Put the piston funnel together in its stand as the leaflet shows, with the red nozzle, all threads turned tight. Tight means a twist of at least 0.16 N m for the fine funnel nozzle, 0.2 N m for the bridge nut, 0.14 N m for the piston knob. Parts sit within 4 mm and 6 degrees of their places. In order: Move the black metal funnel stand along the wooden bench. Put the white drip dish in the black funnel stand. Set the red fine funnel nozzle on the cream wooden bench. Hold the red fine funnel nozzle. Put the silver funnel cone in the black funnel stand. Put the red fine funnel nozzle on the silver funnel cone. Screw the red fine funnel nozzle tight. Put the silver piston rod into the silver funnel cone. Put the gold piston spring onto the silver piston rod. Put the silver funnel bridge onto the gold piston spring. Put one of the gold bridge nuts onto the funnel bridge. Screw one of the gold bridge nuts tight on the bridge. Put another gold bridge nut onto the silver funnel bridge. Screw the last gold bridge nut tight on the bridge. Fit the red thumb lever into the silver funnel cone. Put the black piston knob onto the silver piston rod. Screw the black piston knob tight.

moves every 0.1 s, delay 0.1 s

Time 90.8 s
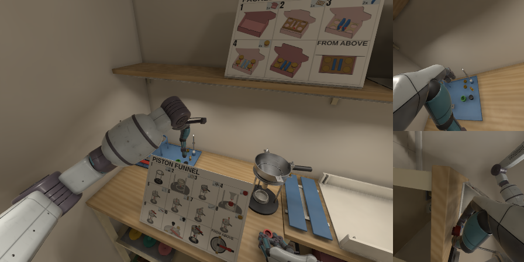C532 R570670324502546589400495505015t521533653i523581655m509556578e659598194 L486612401500600501504501400119t522530642i530354643m505354644e395602319

Le526532493
Le528532492
Le530530492
Le532528491
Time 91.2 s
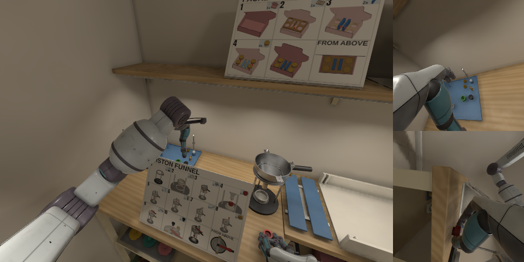C532 R570670324502546589400495505015t521533653i523581655m509556578e659598194 L486612401500600501504501400119t522530642i530354643m505354644e405615316

Le529524492
hold
hold
hold
